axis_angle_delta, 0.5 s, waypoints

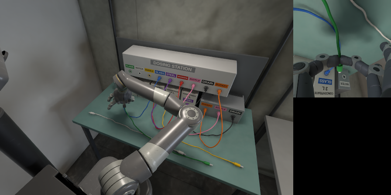R 508 335 946, 23 31 -92, -64 76 9, 0, tips 0 -16 157, 30 95 176, 0 3 161, -30 95 176. Base. Camera -73 -213 1648, 65 40 -65, 50 -86 -2

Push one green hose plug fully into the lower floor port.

position: 8.0 -2.7 -2.0; rotation: 0.01 0.14 -0.99 20.1; thumb: 0.0 1.8 -1.1; index: 0.0 0.0 0.0; middle: 0.0 -3.0 -2.6; ring: 0.0 -0.1 0.0
base: 0.0 0.0 0.0
